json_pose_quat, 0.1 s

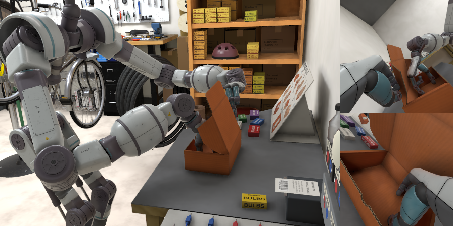R 699 -46 23, 0 1 -100, 90 43 0, 39, tips 20 16 153, 22 97 154, 8 54 93. L 737 148 143, 21 -68 -71, -9 70 -70, 0, tips 21 -44 153, 25 -65 153, 9 -54 93. Base. Camera 992 -1143 591, -36 87 -32, 93 36 -6
{"right": {"position": [0.699, -0.046, 0.023], "rotation": [0.002, -0.533, -0.846, -0.003], "gripper": 0.039, "thumb": [0.020, 0.016, 0.153], "index": [0.022, 0.097, 0.154], "middle": [0.008, 0.054, 0.093]}, "left": {"position": [0.737, 0.148, 0.143], "rotation": [0.078, -0.083, 0.920, -0.376], "gripper": 0.000, "thumb": [0.021, -0.044, 0.153], "index": [0.025, -0.065, 0.153], "middle": [0.009, -0.054, 0.093]}, "base": [0.000, 0.000, 0.000]}

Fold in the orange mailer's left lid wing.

{"right": {"position": [0.700, -0.048, 0.003], "rotation": [0.001, -0.534, -0.845, -0.003], "gripper": 0.036, "thumb": [0.024, 0.022, 0.153], "index": [0.021, 0.101, 0.155]}, "left": {"position": [0.728, 0.115, 0.141], "rotation": [0.127, -0.143, 0.912, -0.362], "index": [0.024, -0.075, 0.155], "middle": [0.009, -0.055, 0.093]}}
